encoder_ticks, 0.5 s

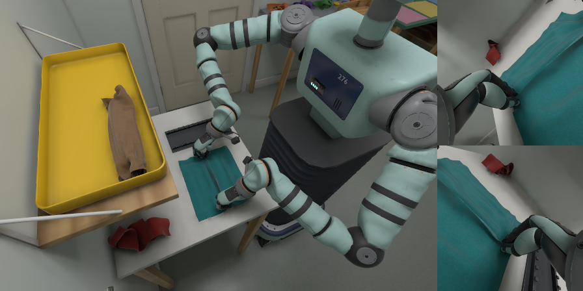R joints 74 48 -92 116 52 -86 129, 462 -100 14, 0 4 -100, 100 -2 0, 0, tips 12 30 105, 17 40 105, 3 42 105. L joints 39 35 -49 114 46 -101 96, 465 101 14, 0 -4 -100, -100 2 0, 0, tips 14 -30 106, 18 -42 105, 4 -42 105. Torso joints 227. Base. Camera 614 335 709, -26 -53 -80, -91 41 3
2892,2592,1006,3366,2634,1073,3511,0,12,30,105,17,40,105,3,42,105,2487,2451,1493,3350,2567,897,3137,0,14,-30,106,18,-42,105,4,-42,105,227,0,0,2048

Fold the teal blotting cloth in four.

2915,2608,1020,3388,2681,1064,3496,0,15,54,96,16,27,99,4,35,102,2499,2453,1516,3376,2617,849,3143,0,15,-55,96,16,-27,99,4,-37,102,227,0,0,2048
